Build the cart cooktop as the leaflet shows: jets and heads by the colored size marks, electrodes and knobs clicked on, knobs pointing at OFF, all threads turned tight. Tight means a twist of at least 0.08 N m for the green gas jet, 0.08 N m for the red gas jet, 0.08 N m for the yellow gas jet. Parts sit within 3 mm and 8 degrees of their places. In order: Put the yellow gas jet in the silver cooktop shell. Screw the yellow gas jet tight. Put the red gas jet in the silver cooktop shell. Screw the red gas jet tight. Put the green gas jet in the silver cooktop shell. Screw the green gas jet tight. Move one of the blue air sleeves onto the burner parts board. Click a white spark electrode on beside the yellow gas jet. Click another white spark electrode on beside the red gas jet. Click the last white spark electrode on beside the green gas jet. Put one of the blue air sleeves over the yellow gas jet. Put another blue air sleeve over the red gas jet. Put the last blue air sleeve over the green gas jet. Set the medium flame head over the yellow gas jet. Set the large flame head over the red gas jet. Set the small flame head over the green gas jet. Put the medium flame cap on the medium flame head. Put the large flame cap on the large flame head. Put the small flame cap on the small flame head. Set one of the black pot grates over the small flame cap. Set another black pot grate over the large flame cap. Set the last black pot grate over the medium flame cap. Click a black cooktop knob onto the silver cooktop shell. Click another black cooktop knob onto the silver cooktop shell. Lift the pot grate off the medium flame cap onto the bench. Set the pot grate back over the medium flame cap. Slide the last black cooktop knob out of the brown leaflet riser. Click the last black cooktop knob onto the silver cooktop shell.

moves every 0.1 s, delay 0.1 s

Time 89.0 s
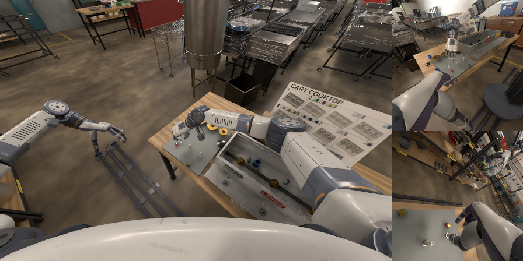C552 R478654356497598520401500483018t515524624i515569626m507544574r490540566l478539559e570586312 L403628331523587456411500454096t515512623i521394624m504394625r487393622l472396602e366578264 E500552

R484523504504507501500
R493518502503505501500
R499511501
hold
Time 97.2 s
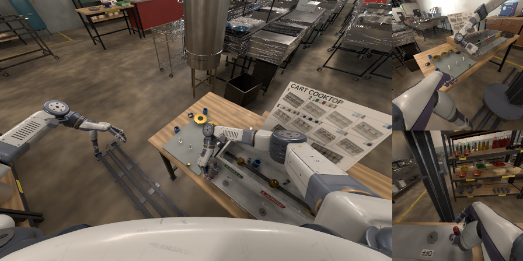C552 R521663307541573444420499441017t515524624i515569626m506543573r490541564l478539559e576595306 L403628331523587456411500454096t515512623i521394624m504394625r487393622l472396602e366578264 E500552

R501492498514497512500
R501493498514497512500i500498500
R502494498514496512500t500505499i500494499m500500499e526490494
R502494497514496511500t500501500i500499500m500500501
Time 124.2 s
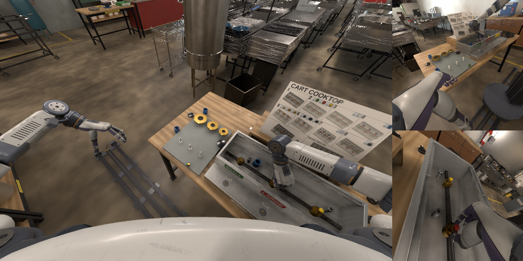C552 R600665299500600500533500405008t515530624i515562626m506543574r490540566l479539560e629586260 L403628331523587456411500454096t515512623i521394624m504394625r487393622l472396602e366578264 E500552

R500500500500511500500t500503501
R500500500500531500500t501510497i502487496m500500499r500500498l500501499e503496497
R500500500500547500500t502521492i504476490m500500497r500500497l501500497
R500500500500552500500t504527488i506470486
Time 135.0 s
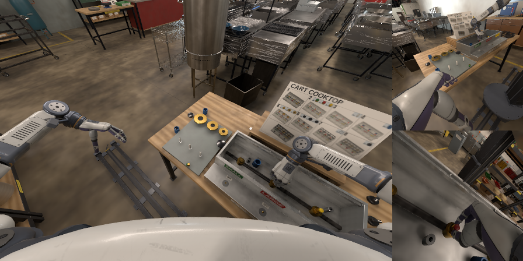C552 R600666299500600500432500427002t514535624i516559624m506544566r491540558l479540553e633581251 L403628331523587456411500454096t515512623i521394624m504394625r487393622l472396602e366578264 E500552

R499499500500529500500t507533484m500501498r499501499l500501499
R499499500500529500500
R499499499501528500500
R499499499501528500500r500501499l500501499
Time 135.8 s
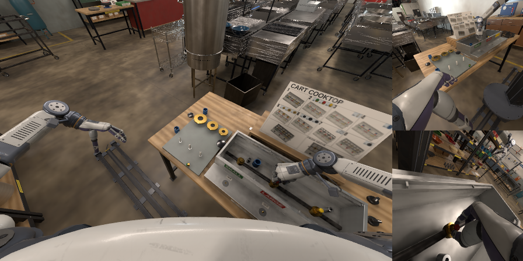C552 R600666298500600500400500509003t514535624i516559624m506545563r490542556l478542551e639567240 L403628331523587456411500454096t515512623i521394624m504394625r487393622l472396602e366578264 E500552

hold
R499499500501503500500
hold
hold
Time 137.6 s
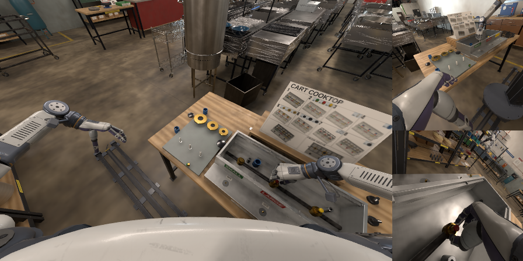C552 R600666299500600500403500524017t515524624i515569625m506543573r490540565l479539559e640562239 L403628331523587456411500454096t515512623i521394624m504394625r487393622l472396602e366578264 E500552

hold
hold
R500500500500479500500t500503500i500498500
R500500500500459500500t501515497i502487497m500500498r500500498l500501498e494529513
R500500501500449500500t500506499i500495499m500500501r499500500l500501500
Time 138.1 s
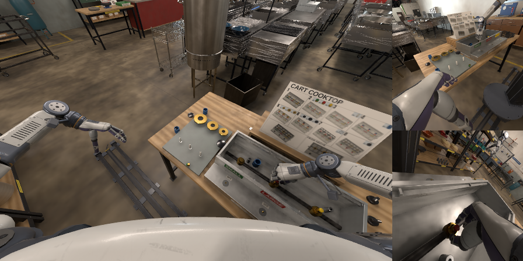C552 R600666299499600500400499506015t515526624i515568625m506543574r490540566l479539559e639564239 L403628331523587456411500454096t515512623i521394624m504394625r487393622l472396602e366578264 E500552

R500500501500447500500t501517495i502484495m500500498r500500498l500501498
R500500500500447500500t499493502i499505502m500500502r500500501l500500501
R500500501500449499500t499499500i500502501m500500501e488523526
R500500501500457499500t501513496i502488497m500500499r500500499l500500499
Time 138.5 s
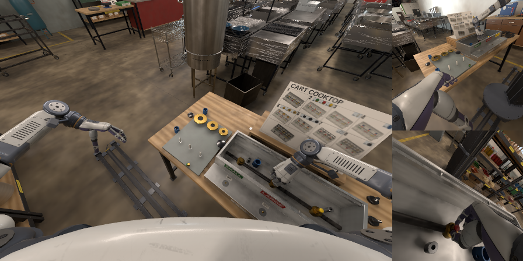C552 R600666298499600501422499438007t516531624i516563624m506543573r490540565l479539558e635578247 L403628331523587456411500454096t515512623i521394624m504394625r487393622l472396602e366578264 E500552

R500501501499466499500t503530488i505472488m500500497r500500497l501500497
R500501500499481499500t503532486i505470486
Rt503528488i505474488m500500497r500500497l501501498
R500500499500499500500t502524490i504477490m500500497r500500497l500500498
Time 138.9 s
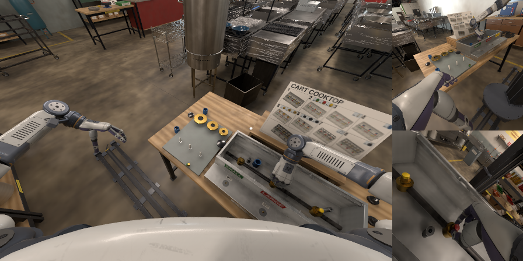C552 R600666298499600500452500412002t516535623i516560624m507543571r490540563l479539556e632583254 L403628331523587456411500454096t515512623i521394624m504394625r487393622l472396602e366578264 E500552

Rt501516494i503484494m500500497l500500498
Rt501514496i501487496m500500497r500500497l500500498
Rt503518494i498484494m500500497l500501498
R500501499500502500500t503516494i500486494m500500497r500501497l500501498
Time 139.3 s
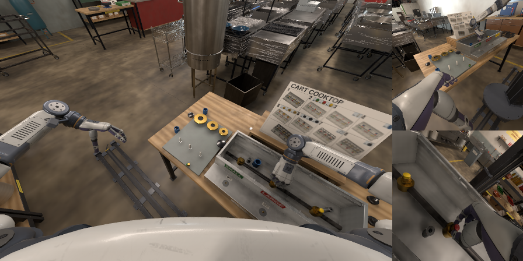C552 R600666299499600500453500412003t515534623i518560624m507543568r490540560l479540554e632583254 L403628331523587456411500454096t515512623i521394624m504394625r487393622l472396602e366578264 E500552

R499501500500512500500t504520492i502482493m500500497l500501498
R500501500500522500500t503524490i503479491m500501498
R500501500500528500500t503527488i504476489m500501498r500501499l500501499
R500501500500529500500t503529486i505473487
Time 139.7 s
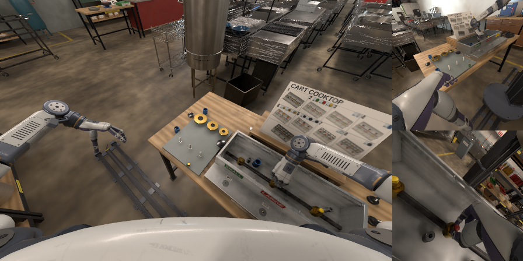C552 R600666298500600500439500420003t516534623i516560624m507544564r490541557l478541552e633582252 L403628331523587456411500454096t515512623i521394624m504394625r487393622l472396602e366578264 E500552

R500500500500530500500t504531485i506472486m500501499r499501499
R500500500500530501500r499501499
R500500500500529501500t503530486
R499500500500529500500
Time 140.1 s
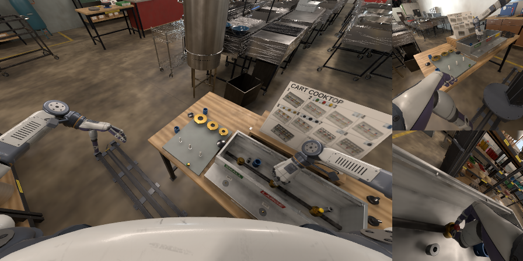C552 R600666298499600500410499457003t516535623i516560624m507545563r490542556l478542551e636577247 L403628331523587456411500454096t515512623i521394624m504394625r487393622l472396602e366578264 E500552

R499500500500529500500
R499500501501528500500
R499500501501521500500t507531485r500501500
R499500502500515500500
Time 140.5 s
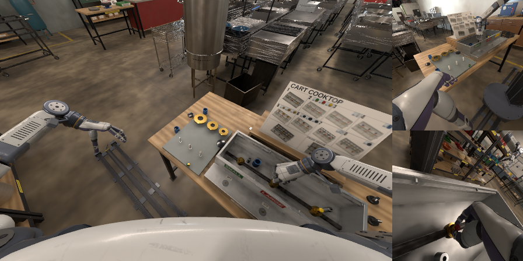C552 R600666298500600499400500491003t512535623i516560624m507545563r490542556l478542551e638569242 L403628331523587456411500454096t515512623i521394624m504394625r487393622l472396602e366578264 E500552

R500500502500511500500
R500500502501510500500t510531485
R500500501500499500500
hold
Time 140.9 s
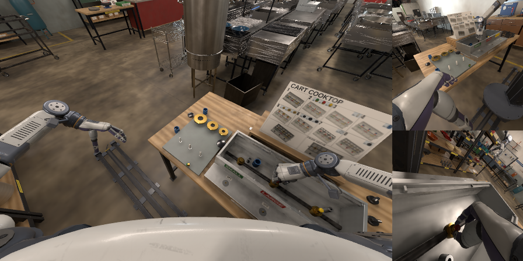C552 R600666298500600500401500510003t511535623i516560624m507545563r490543556l478542551e639565240 L403628331523587456411500454096t515512623i521394624m504394625r487393622l472396602e366578264 E500552

hold
Rt511531485
hold
Rt509525489i504477490
Rt503510497i501491497
Rt499499500i499501500
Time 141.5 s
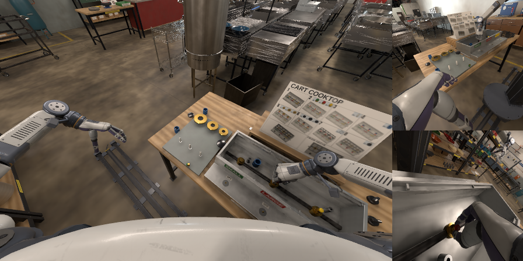C552 R600666298500600499400500505003t512535623i516560624m507545563r490543556l478542551e639566240 L403628331523587456411500454096t515512623i521394624m504394625r487393622l472396602e366578264 E500552

R499499499t498497500i497503500
R500499500t499496500i499505500
Rt502492500i499508500m500500502r500500503l500500502
Rt503492501i499508501m500499507r500498506l501498505
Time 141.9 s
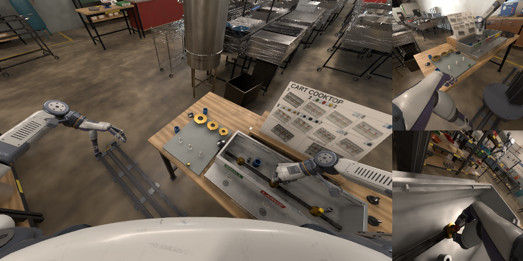C552 R600665298500600499400500505008t511531623i516563624m507545563r490543556l478542551e639566240 L403628331523587456411500454096t515512623i521394624m504394625r487393622l472396602e366578264 E500552

Rt503495501i499503501m500499508r500499504l500499503
Ri500500501m500499508r500498506l501498505
Ri500499500m500500502r500498504l500499504
Rt501500500m499500502 Li499500500m500505500r500501500
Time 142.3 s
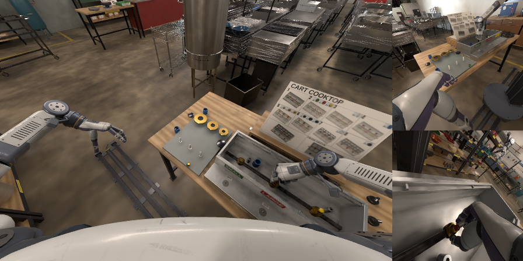C552 R600665298500600499400500505018t514524624i515569625m507544571r490542561l478540555e639566240 L403628331523587456411500454096t515512623i521394624m504394625r487393622l472396602e366578264 E500552

Rm499500502r500500502 Li497500500m500529496r500518501l500505503
Rl501500501 Li496500500m501554477r501548490l503533506
Rm500500502 Li495500500m502553460r502563461l507560489
Lm502533455r502545449l507558460
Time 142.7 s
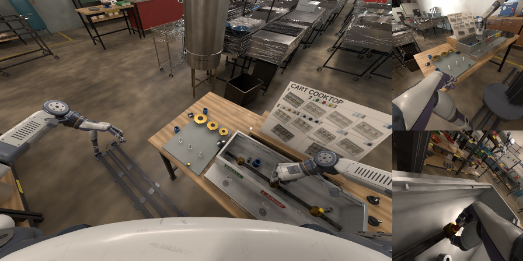C552 R600665298500600499400500505017t515524624i515569625m506544573r490540565l478539559e639566240 L403628331523587456411500454094t515512623i519394624m504412624r488404623l472399604e366578264 E500552

Lm501511470r501519459l502531454
Ll501506468
Lr501501496l501500491
Lr501500498l501500498
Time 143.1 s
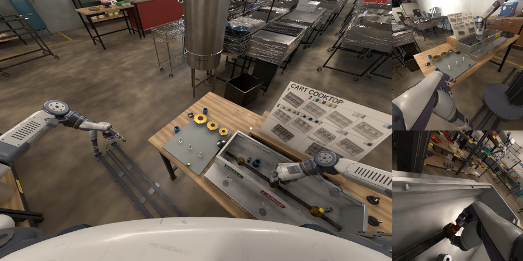C552 R600665298500600499400500505018t515524624i515570625m506543574r490540566l479539559e639566240 L403628331523587456411500454072t515512623i515395624m506456576r489459572l478462567e366578264 E500552

Lt500499501i500502501r500500496l501500498
R500494501498501500500 L501501500t500488502i500517502
R500483503495504500500 L504502500500499500500t500488501
R499472512492507501500 L510505499499496499500t500486501i500513500r500500499
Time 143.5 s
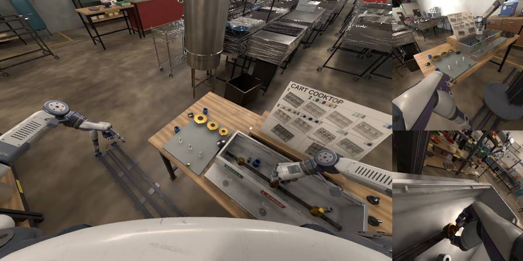C552 R600665298500600498400500506018t515524624i515570625m506543574r490540566l479539559e639566240 L403628331523587456411500454068t515510624i515399625m506456575r490460567l479461560e366578264 E500552

R498465523489510502500 L517509499499493499500t500492500i500509499
R498461532487512502500 L527514499499490499500i500511500
R497459536485513502500 L536519499498486498500t500498498i500513500
R498457538485513503500 L543522499497483497500t500492499i500512500
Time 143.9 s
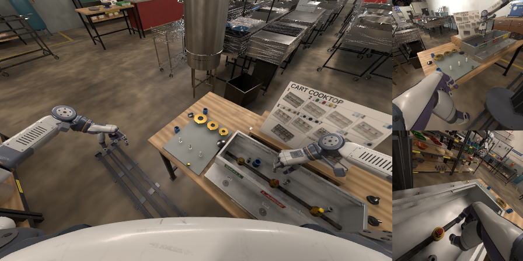C552 R600651306496599484402499519018t515524624i515570625m506543574r490540566l479539559e639566243 L410631331528586457416500447044t515496625i515417625m506456575r490460566l479461560e366579262 E500552

R498457539485513504500 L547524498497482497500t500489500i500505500
R498459537486512505500 L548524498498482497500t500488500i500505500
R497461535487512505500 L549525497498481497500t500489500i500504500
R498475526489510504500 L548525498498482497500t500490500e504511497
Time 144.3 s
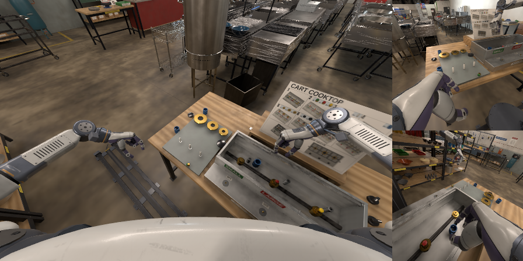C552 R598631322484592464408499538018t515524624i515570625m506543574r490540566l479539559e636574253 L432642330542582462433500426028t515485624i515428625m506456574r490460566l479461560e366582258 E500552

R500494516491508503500 L549525497498482497500t500496500i500507499m500500499l500500499
R500505507495505502500 L550525497499481497500t501483496i502521494m500500497r500500497l500500498
R500505502498502501500 L550525497499481497500t500495499i500506499m501500500r500500499l500500499
L548524497499482496500t501482496i502513496m500500498r500499498l500500499
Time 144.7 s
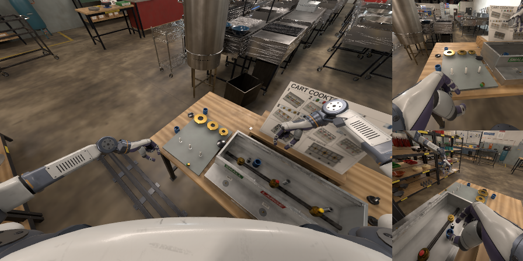C552 R598628328476587456412500548018t515524624i515570625m506543574r490540566l479539559e632578260 L452652329554580472455500411008t516472623i516442623m506456572r490460565l479461558e369588257 E500552

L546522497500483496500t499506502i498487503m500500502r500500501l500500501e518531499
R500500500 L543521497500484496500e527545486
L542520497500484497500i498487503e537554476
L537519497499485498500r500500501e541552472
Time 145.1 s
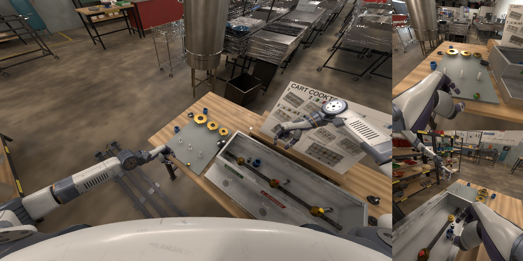C552 R598628328476587456412500547018t515524624i515570625m506543574r490540566l479539559e632578260 L469660328563576484474501403010t515471624i515436624m506457574r490460565l478461559e377601256 E500552

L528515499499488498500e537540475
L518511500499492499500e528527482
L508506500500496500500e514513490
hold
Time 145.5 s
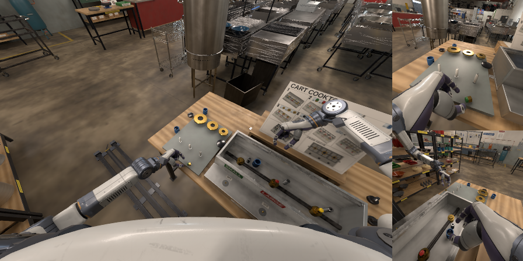C552 R598628328476587456412500547018t515524624i515570625m506543574r490540566l479539559e632578260 L482667327567574494491500400017t515476624i515431625m506456574r490460566l478461559e390618247 E500552

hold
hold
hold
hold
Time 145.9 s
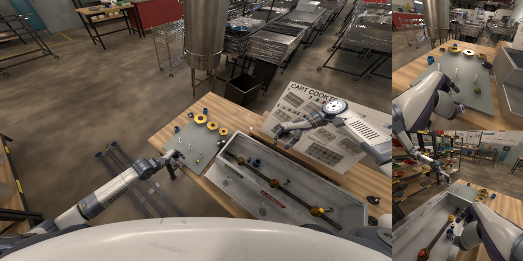C552 R598628328476587456412500547018t515524624i515570625m506543574r490540566l479539559e632578260 L482667327567574494492500400017t515476624i515431625m506456574r490460566l478461559e392619246 E500552

L501492501500502502500
L504485502500504504500
L514488506501506507500
L525498509502508510500
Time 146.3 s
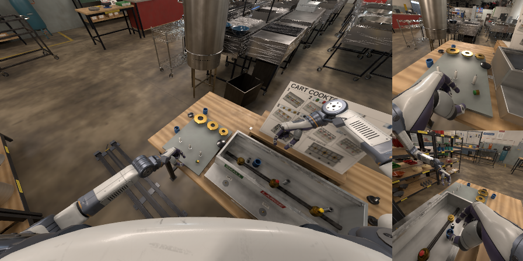C552 R598628328476587456412500547018t515524624i515570625m506543574r490540566l479539559e632578260 L483663328564577492488500401017t515476624i515431625m506456574r490460566l478461559e391618248 E500552

L530503511502509511500
L528505511501508510500
L522505508501506507500
L514503505501504505500
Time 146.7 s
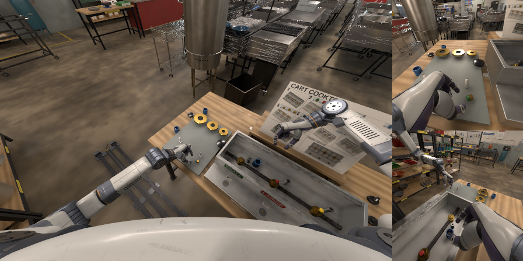C552 R598628328476587456412500547018t515524624i515570625m506543574r490540566l479539559e632578260 L493665331552584488478500403017t515476624i515431625m506456574r490460566l478461559e400622258 E500552

L506501502
L502500501
hold
hold
L505503498
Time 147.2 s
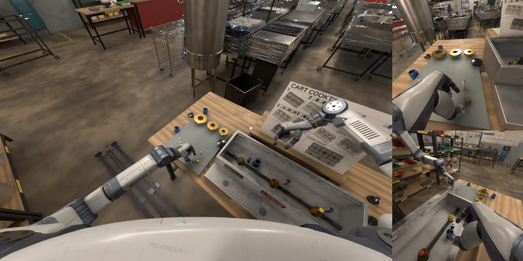C552 R598628328476587456412500547018t515524624i515570625m506543574r490540566l479539559e632578260 L497666333548587487474500403017t515476624i515431625m506456574r490460566l478461559e404623261 E500552

L510507497
L512512496
L509514497500499500500t500494500i500505500
L505515498
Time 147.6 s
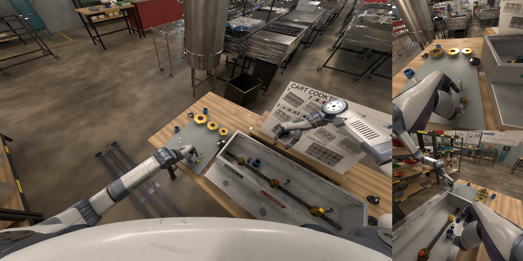C552 R598628328476587456412500547018t515524624i515570625m506543574r490540566l479539559e632578260 L500669331548587487474500403017t515476624i515431625m506456574r490460566l478461559e406625261 E500552

L501513500i500505500
L500508500t500495500i500505500
Lt500496500i500505500
Lt500495500i501505500
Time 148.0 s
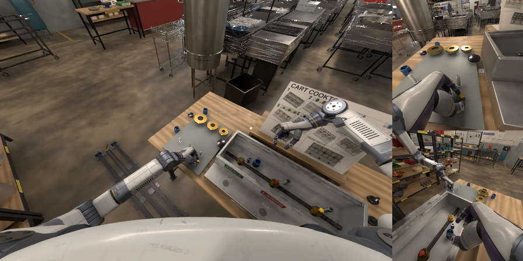C552 R598628328476587456412500547018t515524624i515570625m506543574r490540566l479539559e632578260 L501673331549586487475500403008t515469625i515437626m506457574r490460566l478461559e409626260 E500552

Lt500498499i500502499
Lt500492497i501508497m500500499r500500499
Lt501486495i502514495m500500497r500500497l501500497
Lt501482494i503517494
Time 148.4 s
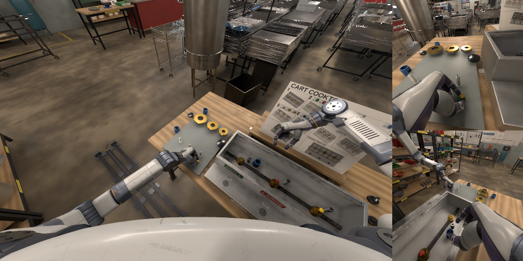C552 R598628328476587456412500547018t515524624i515570625m506543574r490540566l479539559e632578260 L501673331548587487475500403006t515469624i515439625m506456574r490460566l478461559e409626259 E500552

Lt501485495i502514495m500500497r500500497
L500500500t501490497i502509497m500500497r500500497l501499498
L501498500502502504500t501489497i502511497m500500497l500500498
L501496500504503510500t501488496i502512496m500500497r500500497l500500498
